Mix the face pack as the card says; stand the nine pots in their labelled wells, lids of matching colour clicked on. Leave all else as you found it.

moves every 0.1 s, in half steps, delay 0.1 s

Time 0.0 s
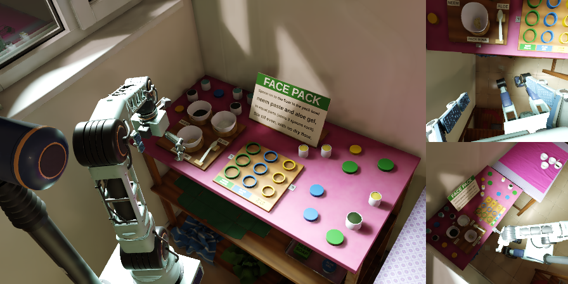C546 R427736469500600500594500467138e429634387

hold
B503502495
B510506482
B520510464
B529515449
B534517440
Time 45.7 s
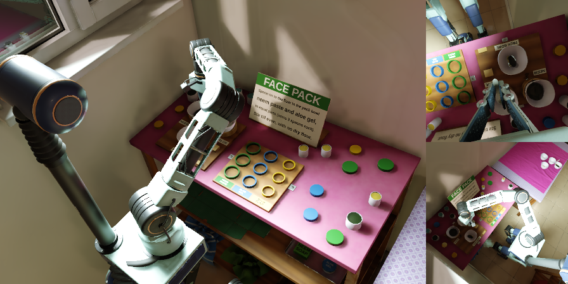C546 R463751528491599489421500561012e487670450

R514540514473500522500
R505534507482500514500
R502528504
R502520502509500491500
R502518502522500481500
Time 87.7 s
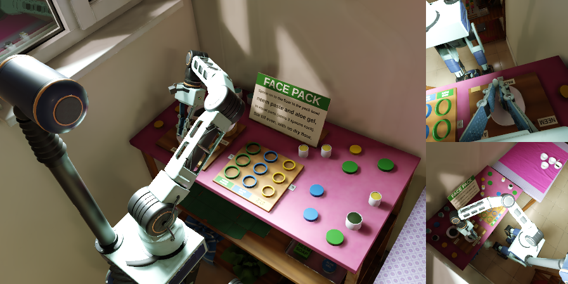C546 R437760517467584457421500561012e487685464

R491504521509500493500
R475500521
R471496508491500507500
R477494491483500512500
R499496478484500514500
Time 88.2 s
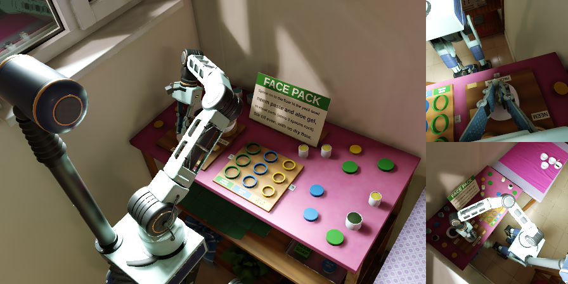C546 R435760520470587460421500561012e484684466

R516496472489500509500
R526500481500500500500
R524504497509500491500
R506504515513500488500
R487504526511500491500
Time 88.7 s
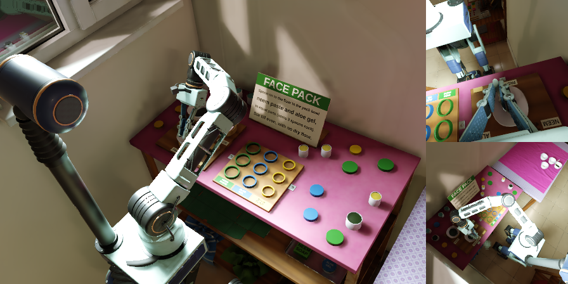C546 R438760516466583456421500561012e487685464

R471500524502500500500
R467496512493500507500
R479496495485500512500
R495496480485500512500
R515498478
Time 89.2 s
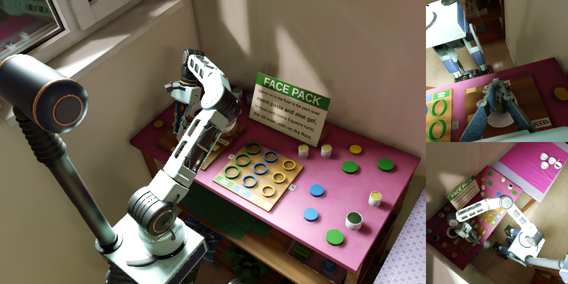C546 R432759520466583455421500561012e484687468

R526500483500500500500
R520502499511500493500
R508504517516500486500
R487504528513500488500
R469502528504500498500e481510523
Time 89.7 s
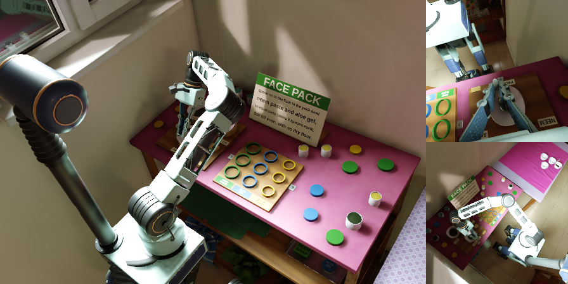C546 R436760518467585458421500561012e486684465

R470498514493500505500
R479496497487500510500
R498496482489500511500
R517498478493500507500
R528500486504500498500
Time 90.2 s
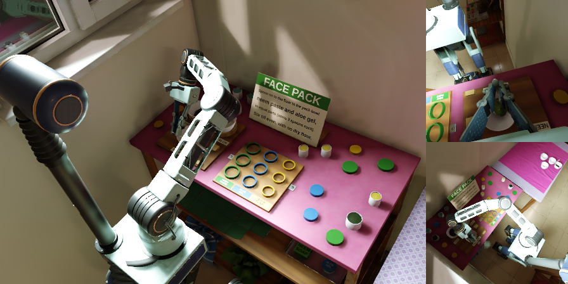C546 R431759520464581454421500561012e483688469

R526506501513500488500
R510506517516500486500
R491506527515500488500
R477500523505500495500
R473496512495500505500
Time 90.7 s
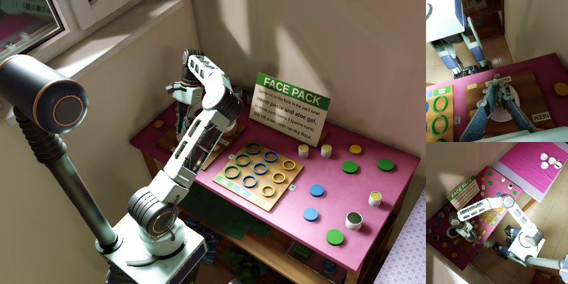C546 R435760521470587462421500561012e484684466

R485496496487500510500
R502496482487500512500
R519498475495500505500
R532502480504500498500
R528504498513500490500
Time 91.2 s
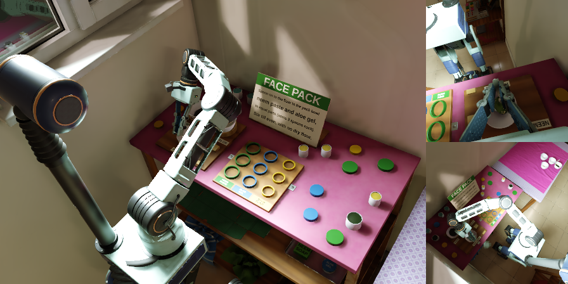C546 R433760519466583456421500561012e484687468

R518506514518500486500
R495504523
R479502523
R475498509493500505500
R479494493487500510500
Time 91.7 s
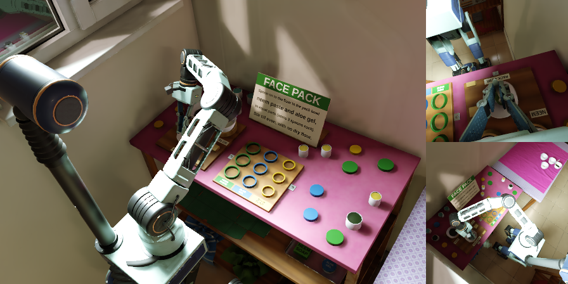C546 R435761523472589464421500561012e483683466

R489496491491500509500
hold
hold
hold
R497496490491500505500
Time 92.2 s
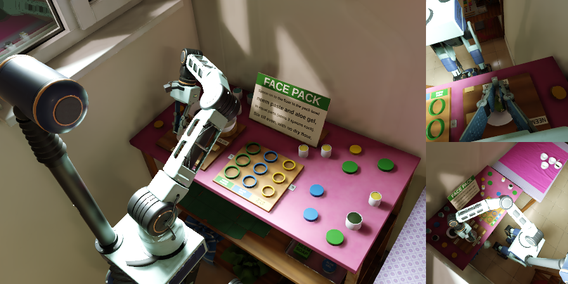C546 R432760521468585459421499561012e483686468

R495494480483500512500
R509498475487500510500e518520496
R525500475e526506481
R532500482505500495500
R531504494511500491500
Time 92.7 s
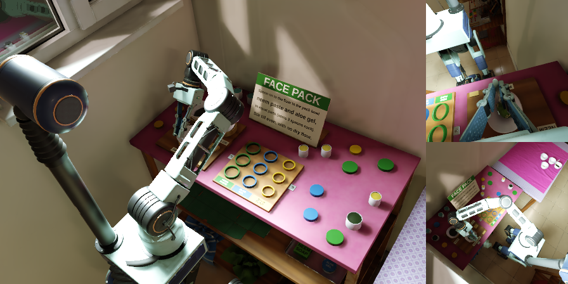C546 R434759517463579452421500561012e486689467

R523506507515500488500
R512506519516500486500
R495504527517500488500
R482504529511500491500
R471502526502500498500
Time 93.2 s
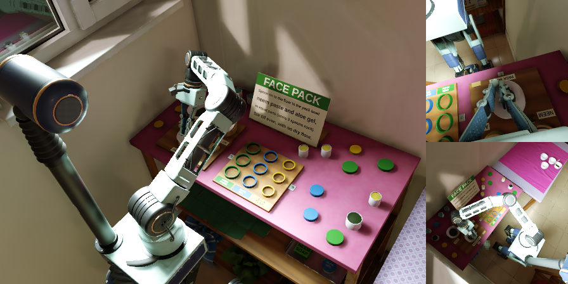C546 R438760519471588463421500561012e486682463

R466498521497500504500
R471496506489500509500
R477494491485500512500
R489494481484500514500
R503494473486500514500
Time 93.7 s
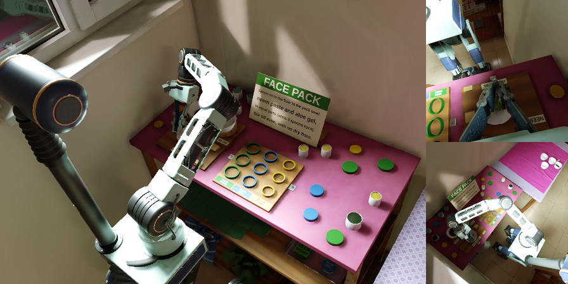C546 R431760522468585458421500561012e482686469

R518498471489500507500
R529500472
R532502482503500496500
R531502494511500491500
R523504507517500488500
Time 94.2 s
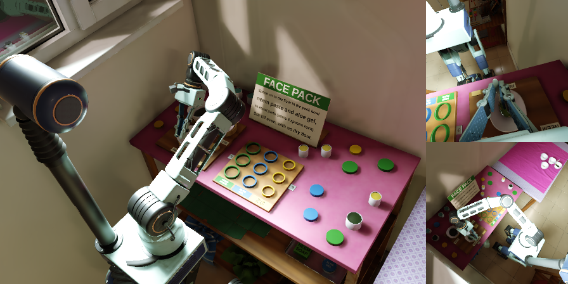C546 R436759516464581453421500561012e487687466

R512506519518498486500e500480486
R495506527515498488500
R480504529511500493500
R471502526504502498500
R468498520497500504500
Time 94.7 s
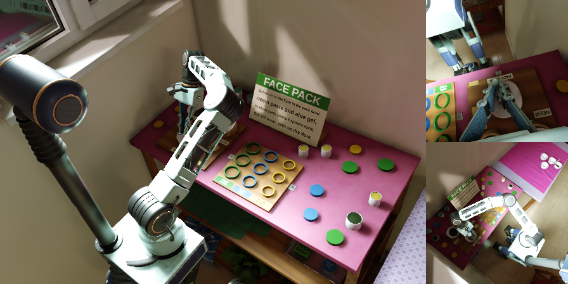C546 R437761521473589464421500561012e486683464

R471496508489500509500
R479494493483500512500
R495494480485500512500
R515498474491500507500
R532502480504500498500
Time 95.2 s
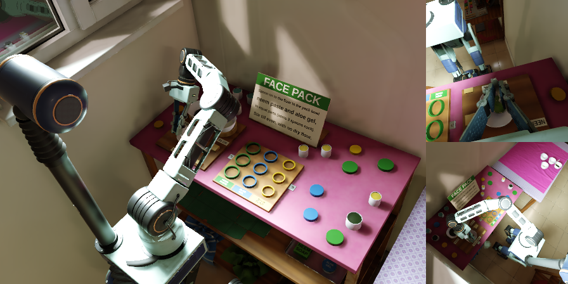C546 R431760521466583456421500561012e483688469

R535504493515500488500
R520506512516500486500
R497504523513500490500
R480502519502500498500
R476496503491500507500
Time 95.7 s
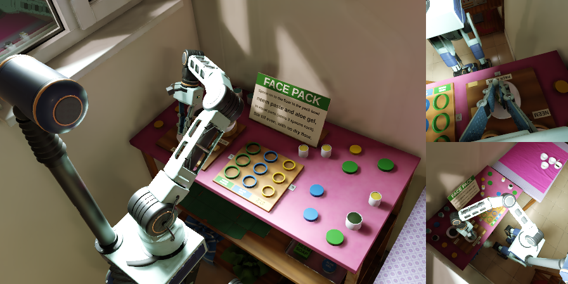C546 R436761521472589464421500561012e485683464

R493494481483500512500
R514494466483500512500
R527498472495500505500
R529502488505500495500
R511504509511500491500
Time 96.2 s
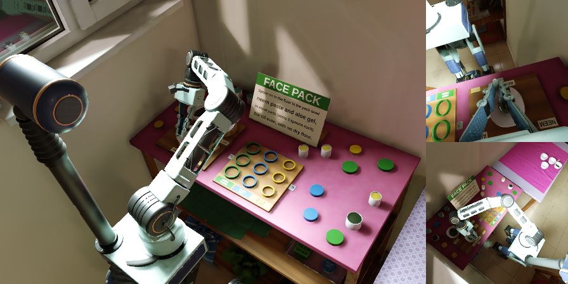C546 R437760517466583456421500561012e487686465

R489504522511500493500
R468500520498500500500
R463494511487500510500
R479494493484500514500
R499496480487500512500e513526504
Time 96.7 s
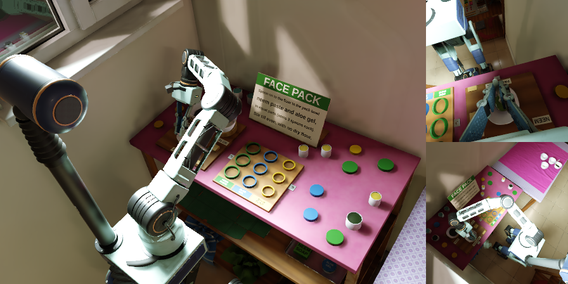C546 R433760520467584457421500561012e484686468

R506496485
R503496496502500498500
hold
hold
R502500502
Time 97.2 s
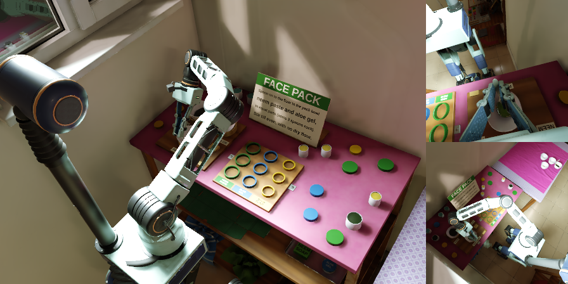C546 R433758517464581453421500561012e485688467

hold
hold
hold
hold
hold
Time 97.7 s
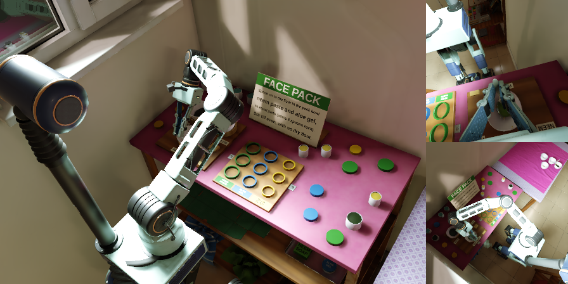C546 R433759518464581453421500561012e485688467

hold
hold
hold
hold
hold
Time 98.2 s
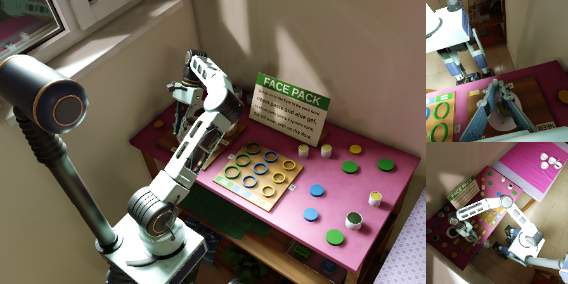C546 R433758518464581453421500561012e485688467

hold
hold
hold
hold
hold
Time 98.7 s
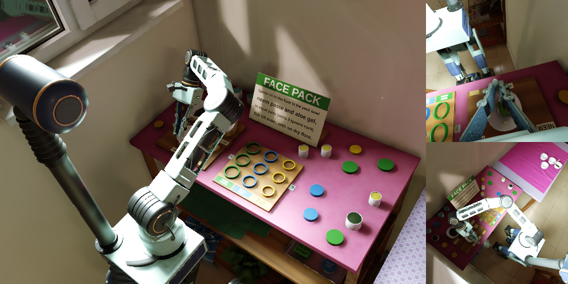C546 R433758518464581453421500561012e485688467

hold
hold
hold
hold
R487502510
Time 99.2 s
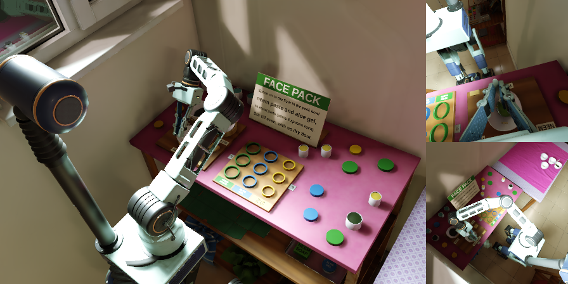C546 R433758518464581453421500561012e485688467

R478506519
R485508524505500495500
R499506522513500490500
R510504517517500488500
R519506510517500488500
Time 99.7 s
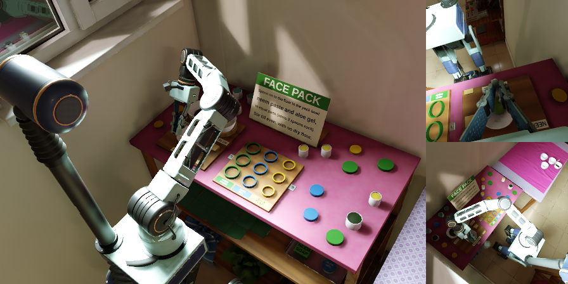C546 R431760522467584457421500561012e482688470

R526506497513500492500
R530502486507500495500
R529500478500500500500
R523498477494500503500
R513496476489500507500
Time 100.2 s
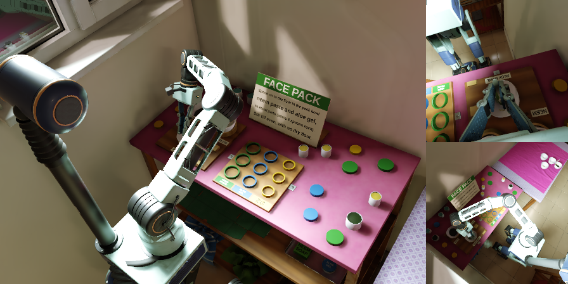C546 R437761521472589465421500561012e485682463

R501494478485500510500
R492494483483500512500
R481496490485500512500
R474498503489500507500
R472498514493500505500
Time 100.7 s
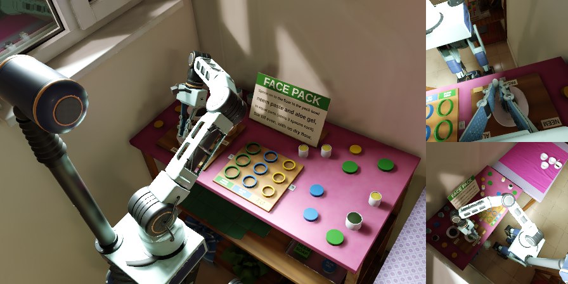C546 R437759516465582454421500561012e487686465

R477500521502500500500
R489502522509500493500
R510504515517500488500
R529508506520500485500
R535504491e522480467
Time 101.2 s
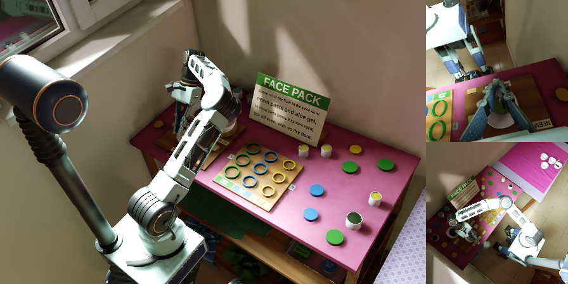C546 R433760520467584457421500561012e484686468

R528500480
R510498483493500505500
R485494494487500510500
R467496512
R461500527
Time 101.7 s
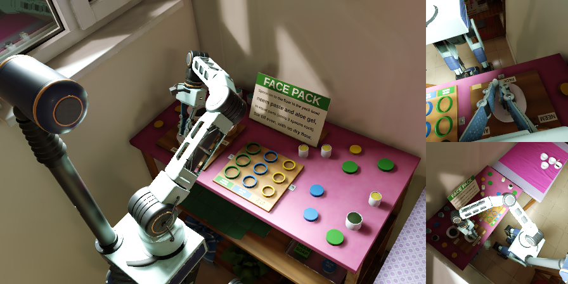C546 R437760517467585458421500561012e487685464

R474502530505500495500
R493506523511500491500
R513504504511500493500
R524500487
R522496471493500507500
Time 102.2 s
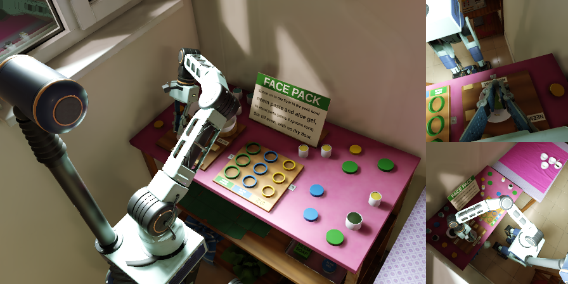C546 R433760523471588461421500561012e482684468

R510494466482500514500
R491494481480500515500
R479496497485500510500
R472500514496500502500
R475502523505500495500
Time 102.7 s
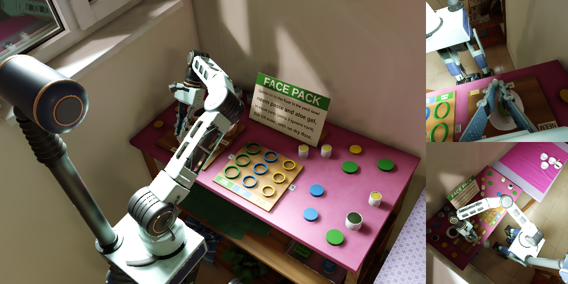C546 R434759517463580452421500561012e485688468

R487502526513500490500
R503504524517500488500
R518506514519500488500
R529508502515500488500
R533504488509500493500e522484471
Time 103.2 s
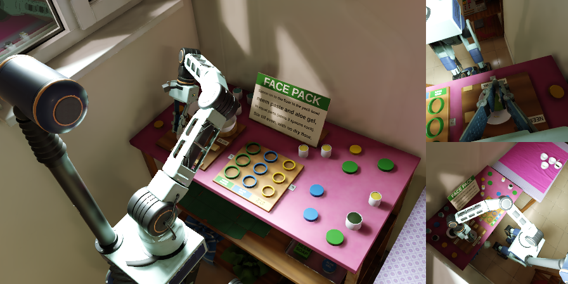C546 R432760523470587461421500561012e482684468

R533500478502500498500
R525496473495500505500
R513494472487500510500
R495494476481500512500
R484494486481500512500
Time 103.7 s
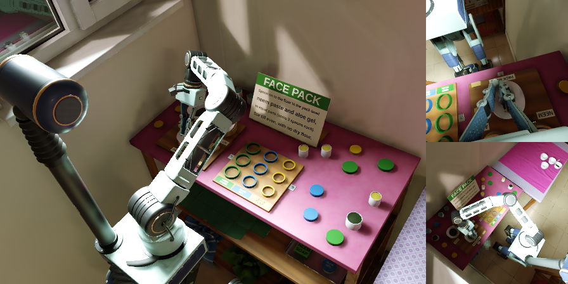C546 R439760518470587461421500561012e487683462

R474494499489500509500
R471494512
R479496511
R493500505
hold
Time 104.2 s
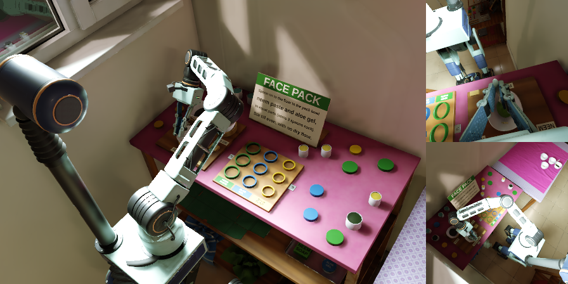C546 R433759517464581454421500561012e485687467

hold
hold
hold
hold
hold
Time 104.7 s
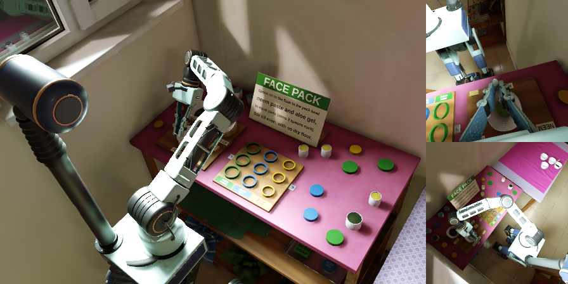C546 R433759518464581454421500561012e485687467

hold
hold
hold
hold
hold
